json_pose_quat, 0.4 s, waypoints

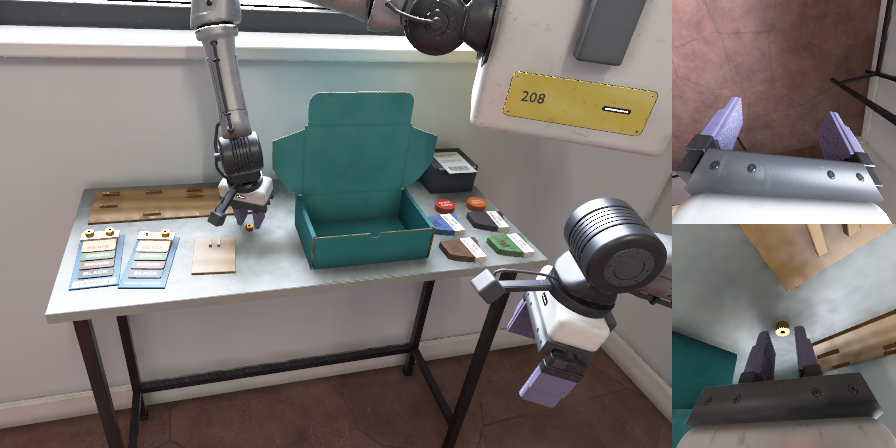R 82 -544 827, -26 -1 -96, 1 -100 0, 27. L 442 -36 963, 2 -16 -99, -100 -9 0, 94. Base. Camera 900 -199 1395, -82 -16 -54, -25 97 8
{"right": {"position": [0.082, -0.544, 0.827], "rotation": [0.002, 0.991, 0.006, -0.133], "gripper": 0.027}, "left": {"position": [0.442, -0.036, 0.963], "rotation": [0.052, 0.735, -0.673, 0.059], "gripper": 0.094}, "base": [0.000, 0.000, 0.000]}

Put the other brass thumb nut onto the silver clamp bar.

{"right": {"position": [0.080, -0.544, 0.819], "rotation": [0.003, 0.991, 0.006, -0.132]}}
